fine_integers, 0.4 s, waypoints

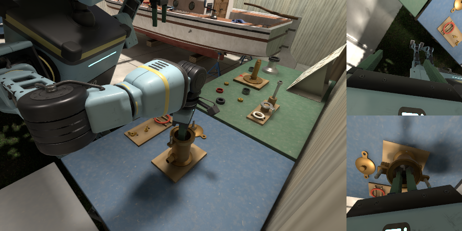R 519 -123 123, 0 0 -100, 0 -100 0, 13. L 253 350 367, 0 0 -100, 0 -100 0, 110. Base. Camera 604 -567 536, -21 77 -60, 95 30 5
51931,-12300,12309,-31413,-23,39,1293,25315,35028,36684,31413,2,6,11000,0,0,0

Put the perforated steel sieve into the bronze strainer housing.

51931,-12301,12109,-31409,-26,31,0,25306,35028,36675,31415,1,1,11000,-17,-12,-3
